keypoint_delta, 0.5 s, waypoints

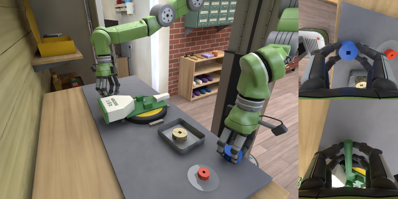R -198 344 688, 3 98 -20, 50 16 85, 16, tips 18 -16 146, 18 16 146, -18 17 146, -18 -16 146. L 235 374 354, -7 100 -5, -78 -8 -62, 35, tips 18 26 147, 18 -25 147, -18 -25 146, -18 26 147. Base. Camera 411, -2 48 88, 100 3 0

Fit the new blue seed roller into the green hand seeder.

R500498500507503512493499487t500509497i500486494m500488496r501512496 L500479500513501512486499490t500490497i500515495m500514496r500486496 B500500500
